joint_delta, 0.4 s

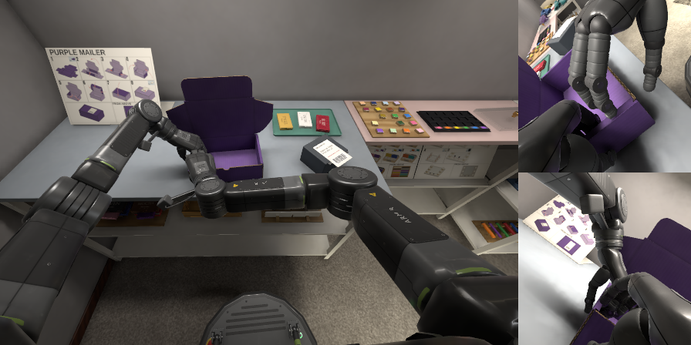R joints 68 4 -92 91 -6 -68 93, 522 165 850, 47 27 -84, 82 21 53, 52, tips 15 14 125, 22 81 125, 4 80 125, -13 80 122, -27 83 109. L joints 68 22 -48 44 85 -85 -80, 599 186 808, 1 5 -100, 2 100 5, 5, tips 16 -38 124, 22 -59 126, 4 -59 124, -12 -59 121, -27 -57 109. Torso joints 255. Base. Head -5 47. Camera 107 -6 1339, 63 -6 -77, -8 -100 1

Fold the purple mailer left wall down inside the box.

R540565529617571446460496t500498500i499490499m500500500r500501500l500501500 L497507501516501497509501t499500500i500500500m500501500r500500500l500500500 B500500500
